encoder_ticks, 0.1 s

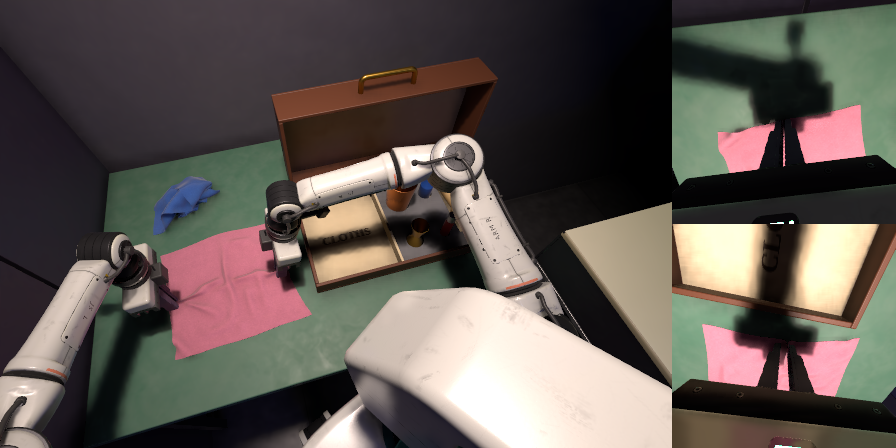R joints 112 15 -109 87 -66 69 -7, 482 4 835, 5 17 -98, -96 29 0, 14. L joints 116 34 -123 76 -64 79 107, 551 250 834, 0 0 -100, 96 -28 0, 4. Torso joints 208. Base. Camera 124 87 1584, 43 -30 -85, -57 -82 -1
3324,2217,804,3040,1295,2830,1966,14,3370,2430,644,2914,1316,2945,3267,4,208,0,0,2048

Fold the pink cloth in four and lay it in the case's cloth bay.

3321,2218,801,3046,1290,2823,1970,7,3366,2432,642,2919,1313,2940,3270,3,207,0,0,2048
